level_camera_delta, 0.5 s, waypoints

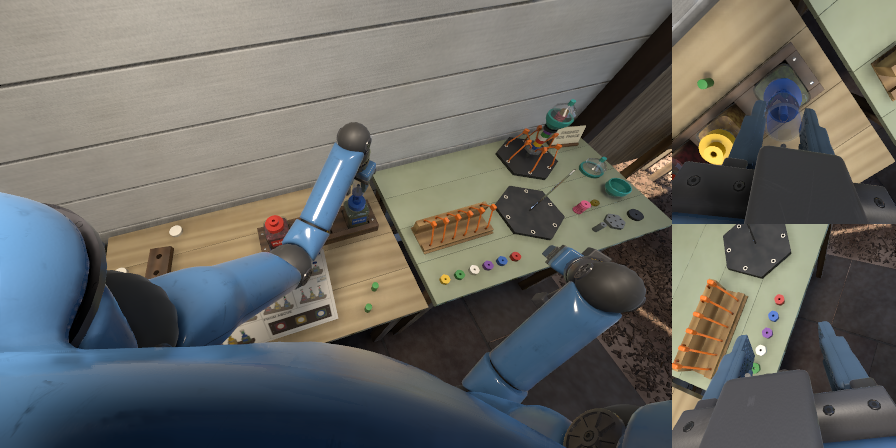R 515 571 235, 46 74 48, 71 1 -70, 68. L 68 656 528, 12 97 21, 86 0 -52, 36. Base. Camera 887, 0 86 51, 100 0 0

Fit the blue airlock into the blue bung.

R500500500500500500501 L500527499500500500489 B500500500
